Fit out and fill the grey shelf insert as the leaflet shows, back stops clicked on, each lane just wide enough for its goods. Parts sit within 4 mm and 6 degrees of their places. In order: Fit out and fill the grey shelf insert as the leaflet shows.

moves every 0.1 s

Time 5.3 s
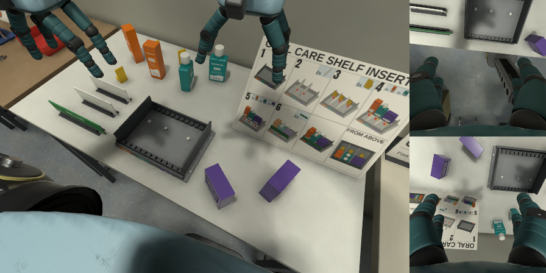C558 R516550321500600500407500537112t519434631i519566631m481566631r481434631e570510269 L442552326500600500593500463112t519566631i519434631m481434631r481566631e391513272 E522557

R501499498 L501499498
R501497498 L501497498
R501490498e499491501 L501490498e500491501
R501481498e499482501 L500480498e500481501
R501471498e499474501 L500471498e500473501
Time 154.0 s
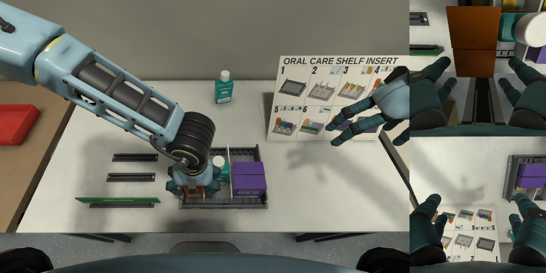C557 R583583305500600500400500500108t519438631i519562632m481561631r481440631e627547246 L493620291497600501600503500084t519552630i519452632m481457631r481543631e431524300 E500557

Lt500491501
Li500504499
Lt500497500
hold
hold
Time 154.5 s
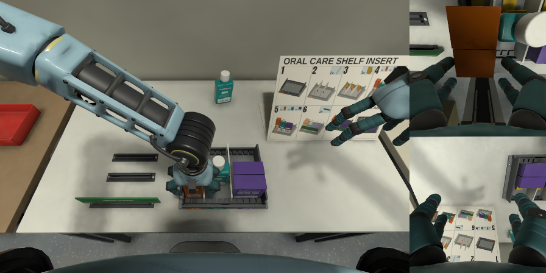C557 R583583305500600500400500500108t519438631i519562632m481561631r481440631e627547246 L493620291497600501600503500067t519542631i519459631m481457631r481543631e431524300 E500557

hold
R493501504 L499492499
R487504511500499500500 L497483499
R476509522500497500500 L491469501
R466513532500496500500 L481460503
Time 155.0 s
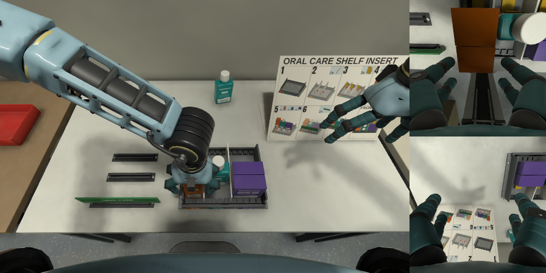C557 R580584308500600500400500499108t519438631i519562632m481561631r481440631e626545251 L492616292497600501600503500067t519541631i519459631m481457631r481543631e429522299 E500557

R458515540501495500500 L465460505
R453517545501494500500 L451464508
R450518547501494500500 L440470509499500500500e432495463
R449519548501494500500 L435474510e431502457
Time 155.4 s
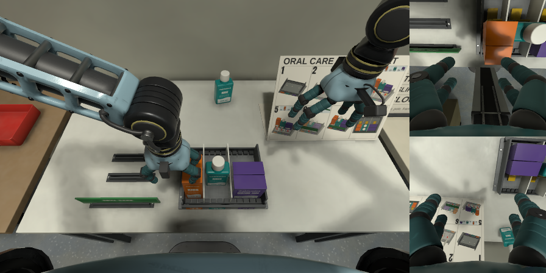C558 R566589322501600499400501493108t519438631i519562632m481561631r481440631e619542268 L480604294497600502600503500067t519541631i519459631m481457631r481543631e411518290 E500557

R449520548501494501500 L434477510499500500500e432510452
R450519549502494501500 L434478510499500500500e436518448
R450519549502494501500 L434478510e441525445
R451519549502494500500 L434478510499500500500e447534444
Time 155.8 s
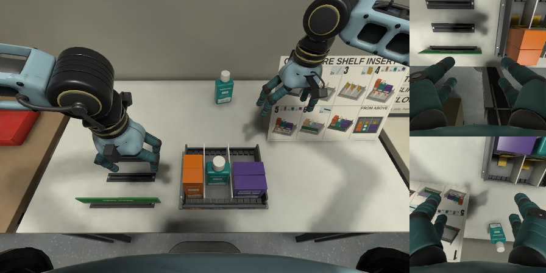C558 R551596338500600498401500487108t519438631i519562632m481561631r481440631e606542286 L459597298499600501600501500067t519541631i519459631m481457631r481543631e390522273 E500557

R451519548502494500500 L433478510e456542447
R452519547502494501500 L433478510
R456517543502495501500 L433478510500500501500
R462515537502495501500e448506523 L436479510500500501500
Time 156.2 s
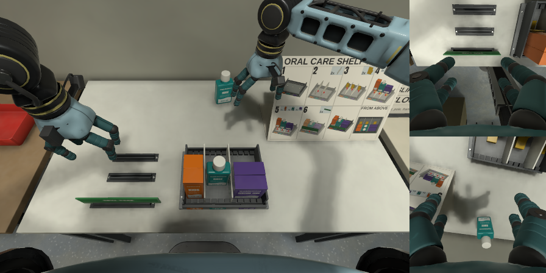C558 R538601352500600498402500481108t519438631i519562632m481561631r481440631e589544299 L441590301500600500600500500067t519541631i519459631m481457631r481543631e377536256 E500557

R471512528 L442481508
R480508520502497500500 L450483507
R489504512 L462486505499500501500
L473490504
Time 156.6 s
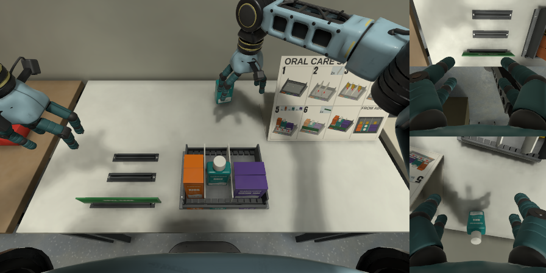C558 R528605362500600499403500477108t519438631i519562632m481561631r481440631e577545303 L421584305501600501600499500067t519541631i519459631m481457631r481543631e374545247 E500557

L484494502
hold
R501500499
hold
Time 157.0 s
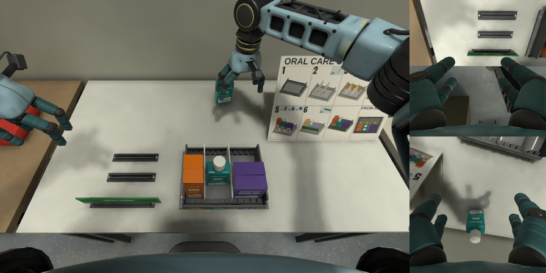C558 R527605362500600500403500477108t519438631i519562632m481561631r481440631e576545303 L417582306501600500600499500067t519541631i519459631m481457631r481543631e373546245 E500557

hold
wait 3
R503499499 L503499498
L504499498
hold
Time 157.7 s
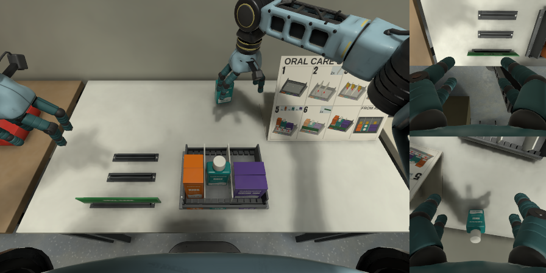C558 R528605362500600500403500477108t519438631i519562632m481561631r481440631e576546303 L417582306500600500600500500067t519541631i519459631m481457631r481543631e373546246 E500557

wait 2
L501499499
hold
B501500500
B508501500
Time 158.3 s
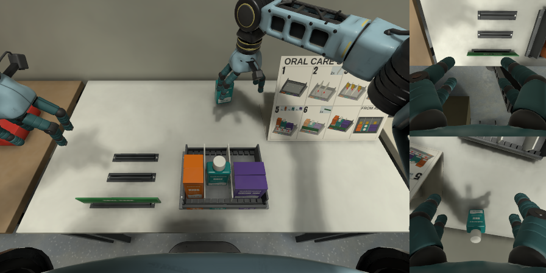C557 R528605363500600500403500477108t519438631i519562632m481561631r481440631e576546303 L418582306500600500600500500067t519541631i519459631m481457631r481543631e373546246 E500557

B519503500
R501501501 B531506500
B540507500
B546508499
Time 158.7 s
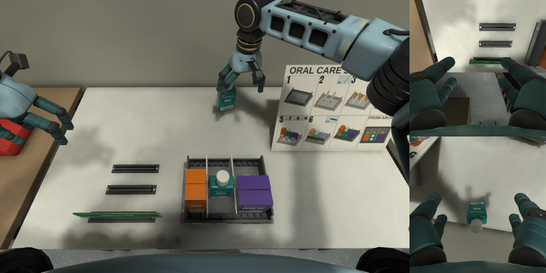C557 R528605363500600500403500477108t519438631i519562632m481561631r481440631e577546302 L418582306500600500600500500067t519541631i519459631m481457631r481543631e374545245 E500557

B548509499
B547509500
B542507500
B535506500
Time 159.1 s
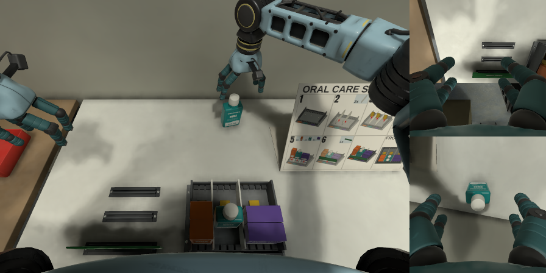C558 R528605362500600500403500477108t519438631i519562632m481561631r481440631e577545300 L418583305500600500600500500067t519541631i519459631m481457631r481543631e374546243 E500557

B525504500
B513502500
hold
hold
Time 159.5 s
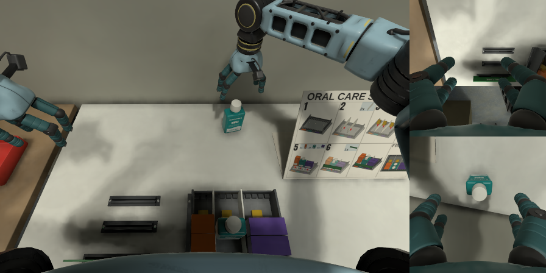C558 R528605361500600500403500477108t519438631i519562632m481561631r481440631e577545302 L418582305500600500600500500067t519541631i519459631m481457631r481543631e373546244 E500557

hold
hold
hold
hold
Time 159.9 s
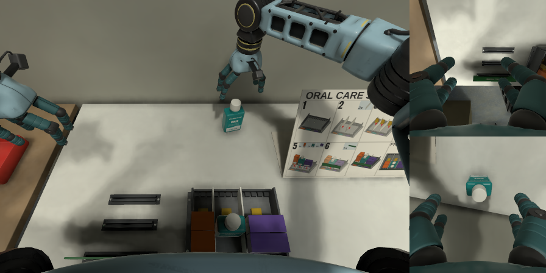C558 R528605362500600500403500477108t519438631i519562632m481561631r481440631e577546303 L418582306500600500600500500067t519541631i519459631m481457631r481543631e374545246 E500557

hold
hold
hold
hold
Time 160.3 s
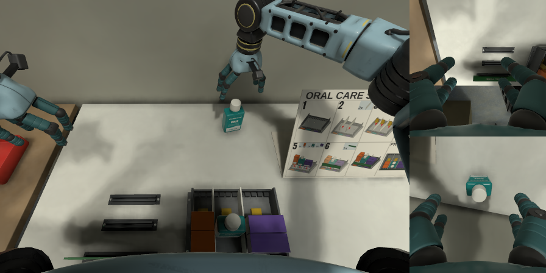C557 R528605362500600500403500477108t519438631i519562632m481561631r481440631e577545303 L418582306500600500600500500067t519541631i519459631m481457631r481543631e373546246 E500557

hold
R500505500t500502500i500499500m500498500r500502500
R499509500t500511500i500489500m500488500r500512500
R499516499t500511500
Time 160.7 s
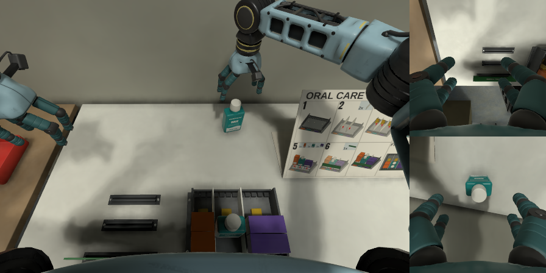C558 R528607363500600500403500477097t519444632i519557632m481555632r481445631e576546303 L418582306500600500600500500067t519541631i519459631m481457631r481543631e373545246 E500557

R499521498t500511500i500490500m500489500r500512500
R500521498t500510500i500490500m500489500r500511500
R500516499t500511500i500490500m500489500r500512500
R501510499t500511500i500490500m500489500r500512500
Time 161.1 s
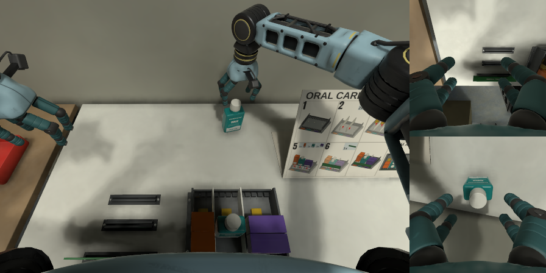C558 R527613363500600500403500477072t519458632i519545632m481542632r481459631e576549303 L418582306500600500600500500067t519541631i519459631m481457631r481543631e373546246 E500557

Rt500511500i500490500m500489500r500512500
Rt500511500i500490500m500489500r500511500
Rt500505500i500490500m500494500r500505500
Rt500505499i500490499m500495499r500505499
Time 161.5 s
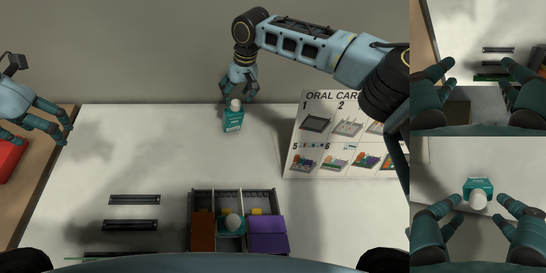C558 R527614363500600500403500477050t519468632i519534632m481532632r481469631e575550303 L418582306500600500600500500067t519541631i519459631m481457631r481543631e373546246 E500557

Rt500503499i500495499m500496499
R501500499t500505500i500494500m500494500r500505500
R501504498500500501500t500505500i500495500m500495500r500504500
R501510498t500505500i500495500m500495500r500504500
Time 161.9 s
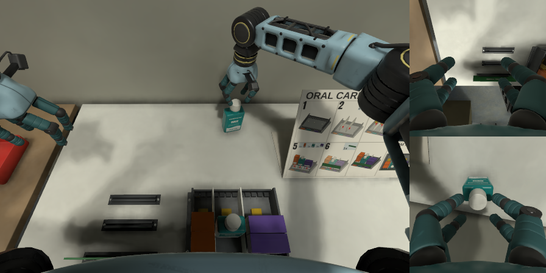C558 R527615363500600500403500477038t519474631i519528631m481527631r481474631e576550303 L418582306500600500600500500067t519541631i519459631m481457631r481543631e373546246 E500557

R501517498t500505500i500494500m500495500r500505500
R501521498t500505500i500494500m500495500
R501520498t500505500i500494500m500495500r500504500
R501516499t500505500i500494500m500495500r500504500
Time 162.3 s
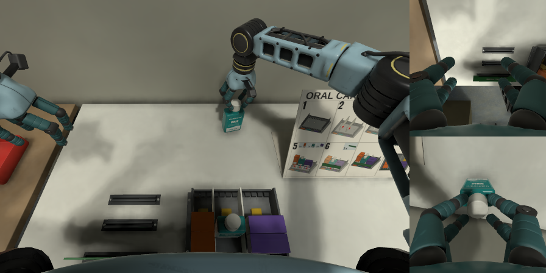C558 R527621362500600500403499477026t519480631i519521631m481521631r481478631e575553303 L418582306500600500600500500067t519541631i519459631m481457631r481543631e373546246 E500557

Rt500505500i500494500m500495500r500504500
Rt500505500i500494500m500495500r500504500
Rt500505500i500494500m500495500r500504500
R501500498t500505500i500494500m500495500r500504500
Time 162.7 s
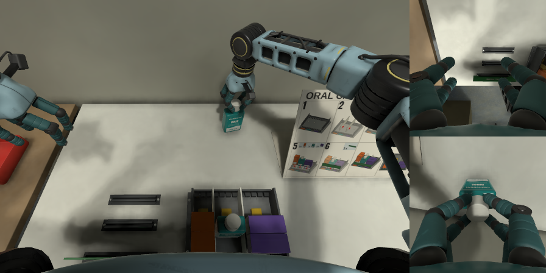C558 R527623362500600500403500477014t519485631i519515632m481516631r481483631e575554303 L418582306500600500600500500067t519541631i519459631m481457631r481543631e373546246 E500557

Rt500499500i500499500m500495500r500504500
Rt500499500m500501500r500504500
Rt500505498i500493497m500494498r500505498
R502500499t500510497i500486495m500488495r500511496
Rt500512495i500482492m500483492r500515493
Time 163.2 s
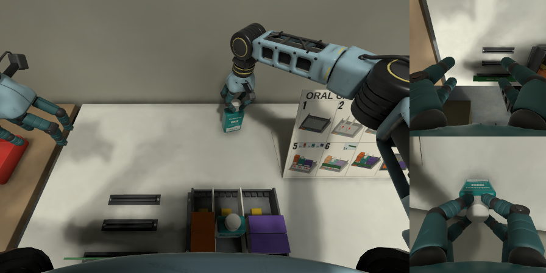C558 R527623362500600500403500477009t519487631i519513631m481515631r481485631e575554303 L418582306500600500600500500067t519541631i519459631m481457631r481543631e373546246 E500557

R501498499t500510496m500484493
R501490499501501500500
R500479498r500514494
R499461494500502500500t499508497i500485493m500484493r500515494e505480500
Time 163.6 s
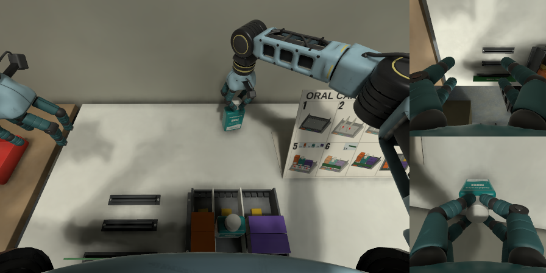C558 R527621362500600500403500477004t519490630i519510630m481514630r481485630e576553303 L418582306500600500600500500067t519541631i519459631m481457631r481543631e373545246 E500557

R496447488500504500500t499509496i500483492m500482492r500518492e507473498
R492435480500506500500t499511495i500481490m500480490r500520491e507468498
R488431474500509500500i500480490m500479490r500521490e507467496
R486429470499511500500i500481490e506467494
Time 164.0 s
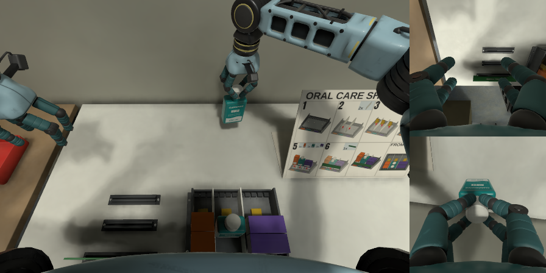C558 R524600357500600501401500484002t519490629i519509630m481513630r481485630e579544302 L418582305500600500600500500067t519541631i519459631m481457631r481543631e373546246 E500557

R485430468499511500500e501467495
R486435470499511500500
R488443473499510500500
R491455478499508500500
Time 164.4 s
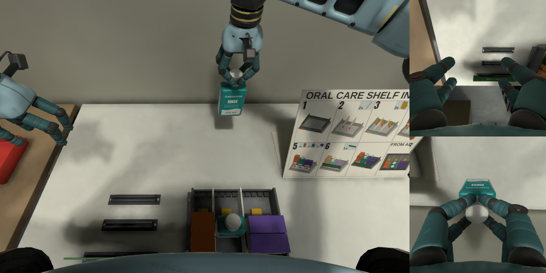C558 R520580348500600501400500496002t519490629i519509630m481513630r481485630e580534300 L418582306500600500600500500067t519541631i519459631m481457631r481543631e373545246 E500557

R494468484
R497481490499503500500
hold
hold
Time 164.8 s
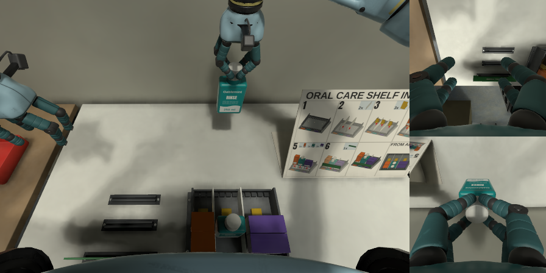C558 R518574345500600500400500500002t519490629i519509630m481513630r481485630e579531300 L418582306500600500600500500067t519541631i519459631m481457631r481543631e374545246 E500557

hold
hold
B498500500
B490500500
B479500500
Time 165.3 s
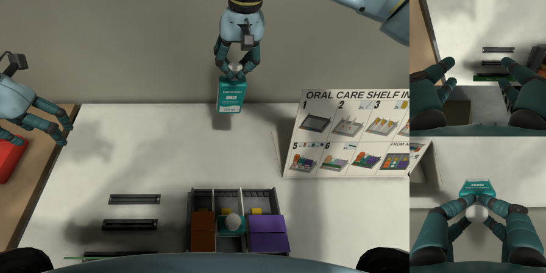C558 R518574345500600500400500500002t519490629i519509630m481513630r481485630e579531298 L418582305500600500600500500067t519541631i519459631m481457631r481543631e373546244 E500557

B468500500
B459500500
B450500500
R501498497 B442501500
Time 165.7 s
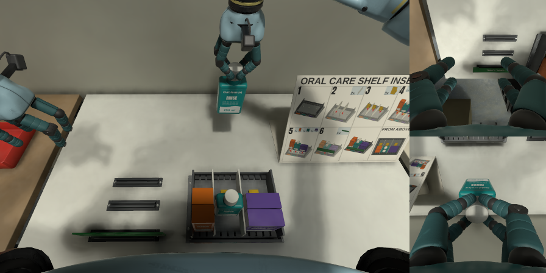C558 R518574344500600500400500500002t519490629i519509630m481513630r481485630e580531299 L418582305500600500600500500067t519541631i519459631m481457631r481543631e373546245 E500557

B436501500
B432501500
B430500500
B430500500
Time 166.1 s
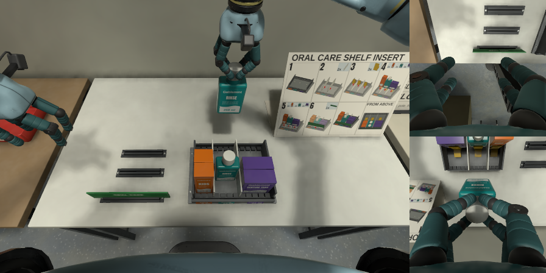C558 R518574345500600500400500500002t519490629i519509630m481513630r481485630e580531299 L418582305500600500600500500067t519541631i519459631m481457631r481543631e374546245 E500557

B432500500
B435501500
B440501500
B447500500
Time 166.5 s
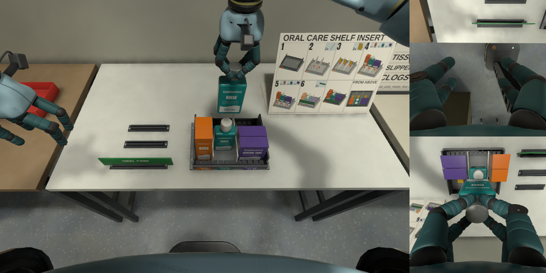C557 R518574345500600500400500500002t519490629i519509630m481513630r481485630e579531300 L418582306500600500600500500067t519541631i519459631m481457631r481543631e373545247 E500557

B456500500
B465500500
B476500500
B487500500
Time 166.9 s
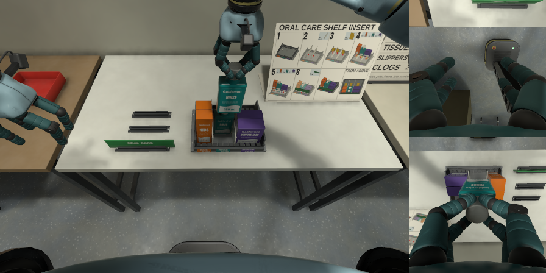C557 R518574346500600500400500500002t519490629i519509630m481513630r481485630e579531301 L418582306500600500600500500067t519541631i519459631m481457631r481543631e374545248 E500557

hold
hold
hold
hold
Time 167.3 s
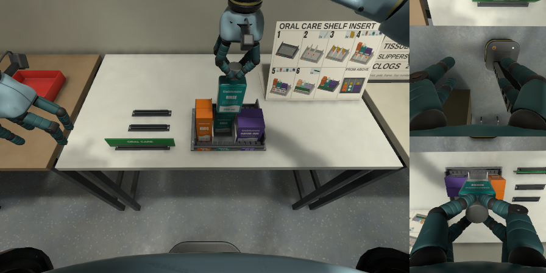C558 R518574345500600500400500500002t519490629i519509630m481513630r481485630e579531299 L418583306500600499600500500067t519541631i519459631m481457631r481543631e374545245 E500557

hold
R501502491
R500508489
R500514491500500499500
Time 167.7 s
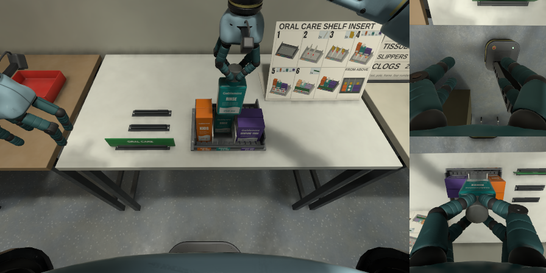C557 R518575344500600500400500500002t519490629i519509630m481513630r481485630e580531300 L418582306500600500600500500067t519541631i519459631m481457631r481543631e373546246 E500557

R500515494
R501511497
hold
hold
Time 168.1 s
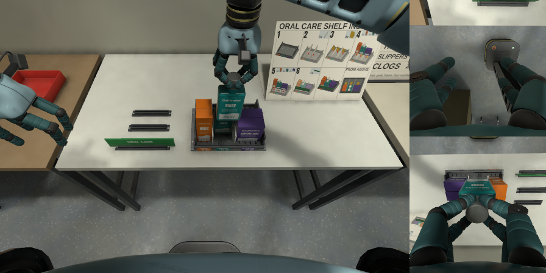C558 R518579342501600500400501500002t519490629i519509630m481513630r481485630e581533300 L418582306500600500600500500067t519541631i519459631m481457631r481543631e373545246 E500557

R501499498
hold
hold
R500504502501499501500
R500511505
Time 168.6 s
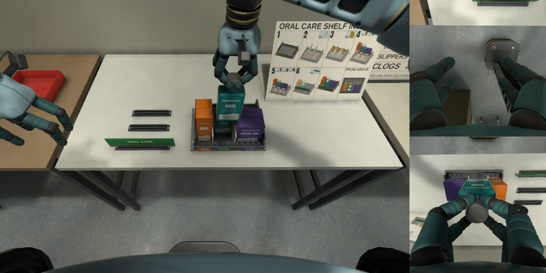C558 R518580343501600500400501500002t519490629i519509630m481513630r481485630e581533300 L418582306500600500600500500067t519541631i519459631m481457631r481543631e373545246 E500557

R500522506
R500531505501500500500
R501538504
R501541503e498516504
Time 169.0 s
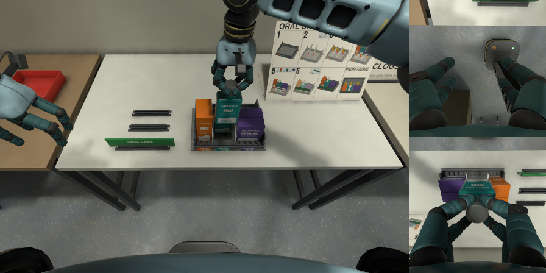C558 R517587345500600501400500499002t519490629i519509630m481513630r481485630e580538301 L418582306500600500600500500067t519541631i519459631m481457631r481543631e373545246 E500557

R501541503e499517503
R501541503e499516502
R501542503e497518503
R501541503e496519503
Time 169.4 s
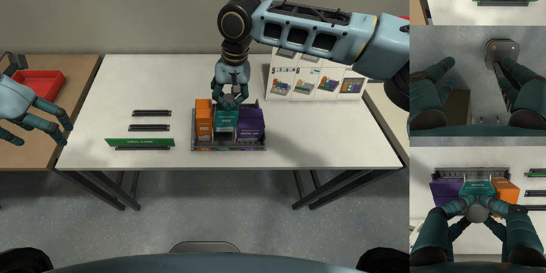C558 R517602346500600501400500499002t519490629i519509630m481513630r481485630e580543302 L418582306500600500600500500067t519541631i519459631m481457631r481543631e373546246 E500557

R501537503e495517503
R502532502
R502526501
R501521500
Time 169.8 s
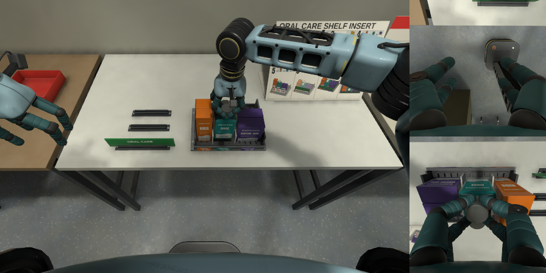C558 R517614348500600501400500500002t519490629i519509630m481513630r481485630e579548302 L418582306500600500600500500067t519541631i519459631m481457631r481543631e374545246 E500557

R501517499
R501514499
R501509499
R501504499
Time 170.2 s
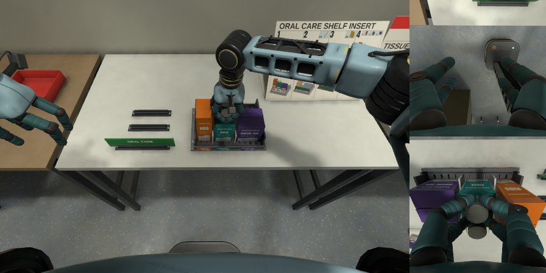C558 R517619348500600501400500500002t519490629i519509630m481513630r481485630e578551303 L418582306500600500600500500067t519541631i519459631m481457631r481543631e373545246 E500557

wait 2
R501500498
Rt499505497i500489494m500487494r500514494
Rt499494501i500504500m500500499r500501499
Rt499486502i500514502m500510501r500492501
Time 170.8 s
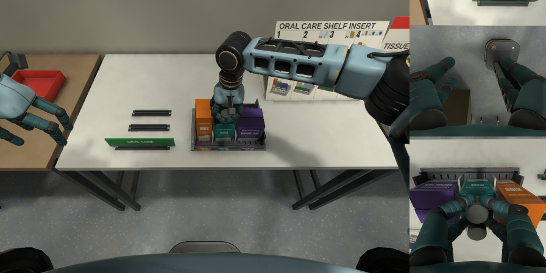C558 R517620348500600501400500499004t519489629i519510630m481514630r481484630e578551303 L418582306500600500600500500067t519541631i519459631m481457631r481543631e373545246 E500557

Rt499486502i500515502m500511501r500491501
Rt499487501i500515501m500512501r500491501
Rt500495500i500507500m500506500
Rt500499500i500502500m500502500r500498500
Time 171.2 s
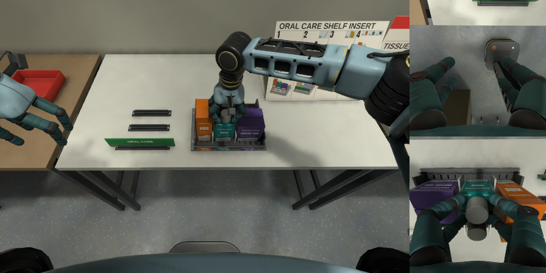C558 R517620348500600501400500499035t518474631i519525631m481525631r481476631e578551303 L418582306500600500600500500067t519541631i519459631m481457631r481543631e374545246 E500557

Rt500502500
Ri500499500m500499500r500501500
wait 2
R501492499 L503505502500495499500t500494500i500506500m500507500r500493500
R502482499 L506511506500489497500t500488500i500512500m500513500r500487500
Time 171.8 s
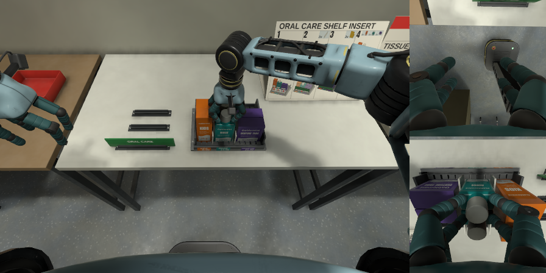C558 R517619348500600501400500499033t518476631i519525631m481524631r481476631e578551303 L418583306501600500600499502062t519539631i519461631m481460631r481540631e374545246 E500557

R507468497 L510521513501480494500t500488500i500512500
R515458493e516478494 L513530518502472491500t500488500i500512500m500512500r500488500
R531458485 L516537523504465489500t500488500i500512500m500512500r500488500
R545464478 L518542525505461488500t500493500i500511500m500512500r500488500
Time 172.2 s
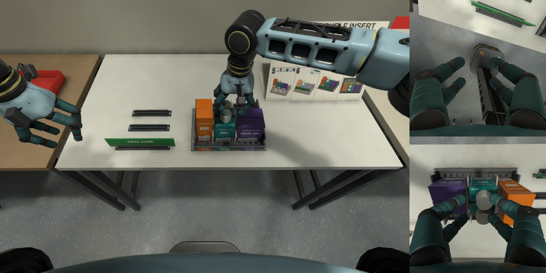C558 R523607345500600502400500499032t518476631i519525631m481524631r481476631e584545301 L422593312510599503594490532032t519523631i519475631m481474631r481526631e374545247 E500557

R556473473 L520543526507459488500t500495500i500505500m500505500r500495500
R562479471499500500500 L520544526508458489500t500497500i500504500m500505500r500495500
R564482470 L520545527510458490500t500494499i500509498m500508498r500492498
R565483470 L520545527511458491500t500499500i500502500m500502500r500498500
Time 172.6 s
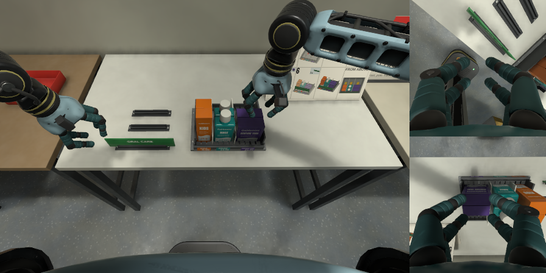C558 R541600337500600502400500499032t518476631i519525631m481524631r481476631e601542291 L428607322516597517568477569019t519518631i519483631m481482630r481518630e374546250 E500557

R565483469e547497454 L520545527512458492500t500494498i500510497m500509497r500491497e503506520
R564484469 L520545526513458493500t500502501i500497501m500498501r500502501
R564484469 L521546525514458494500
R564484469498500500500 L522546525514460495500
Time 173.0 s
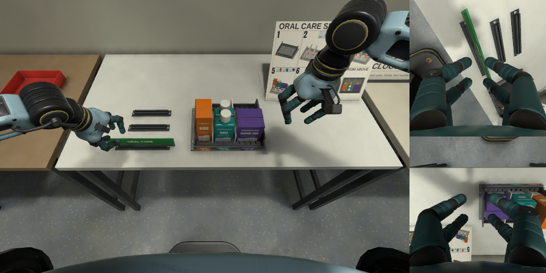C557 R559595329499600502400499499032t518476631i519525631m481524631r481476631e616542275 L433620330512594533534465587018t519518631i519484631m481483630r481517630e376548258 E500557

R564484469 L520546522513465496500
R564484469 L517545517511472497500i500499500
R564484469 L511538510508482498500
R563483469 L506529504
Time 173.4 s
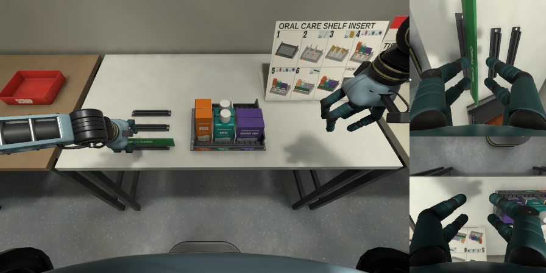C558 R582589318499600502400499499032t518476631i519525631m481524631r481476631e624545257 L438636337500589546501454589022t519519631i519481631m481481631r481519631e381552271 E500557

R563483469 L502517500
R561484470
R555486473
R547488477
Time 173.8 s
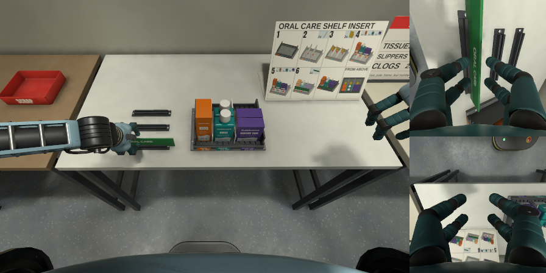C557 R601585309499600501400499499032t518476631i519524631m481524631r481476631e628549241 L438639337500588548500452588022t519519631i519481631m481481631r481519631e383554274 E500557

R537490482
R528492486
R517495491
hold
